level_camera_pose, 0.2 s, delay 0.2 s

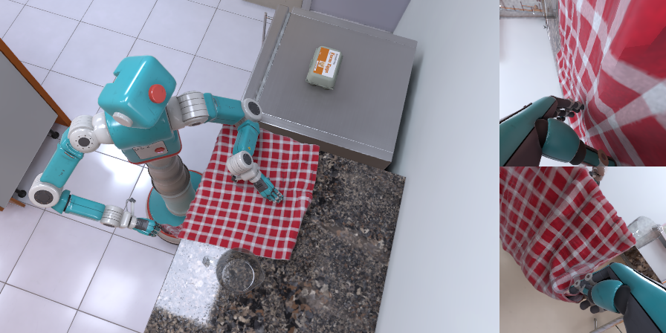R -272 1331 284, 41 91 -4, 88 -40 -24, 0, tips 9 40 78, 15 31 82, 2 30 83, -8 28 81, -18 30 72. L 104 1202 379, 58 78 22, -36 1 93, 63, tips 10 8 81, 14 -65 83, 3 -70 83, -9 -70 80, -18 -68 68. Camera 2122, 2 93 36, 100 -3 0
R432833321541591496588460476000t500500500i500500500m500500500r500500500l500500500 L526801345558578522464501593063t500500500i500500500m500500500r500500500l500500500

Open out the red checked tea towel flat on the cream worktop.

R436840320542591495587458476000t508525477i494478485m502487492l500501500 L526801345558579523464500593062i504505501l500499499
